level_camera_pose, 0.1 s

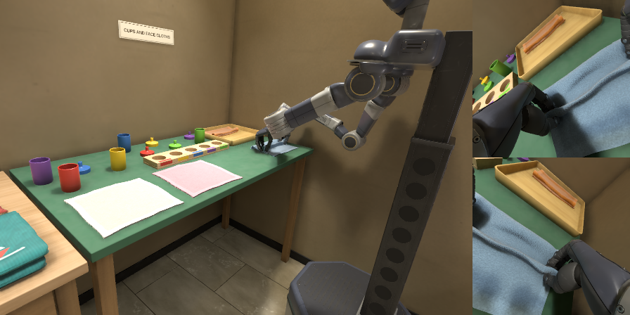R 304 397 1476, 1 100 -7, -77 5 64, 4, tips 15 35 125, 21 54 126, 4 54 125, -12 48 122, -28 50 110. L 179 398 1318, 7 100 0, 77 -5 -64, 4, tips 16 -35 124, 21 -54 126, 4 -54 125, -12 -48 122, -28 -50 109. Base. Camera 417, 2 33 94, 100 -7 0
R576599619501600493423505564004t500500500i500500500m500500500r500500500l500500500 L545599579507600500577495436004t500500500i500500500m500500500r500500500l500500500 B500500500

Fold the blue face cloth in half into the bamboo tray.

R576597619501600494423505564000t500504499i499496499m500498500r500499500 L544597579506600500577495436000t499497499i499503499m500501500l500499500
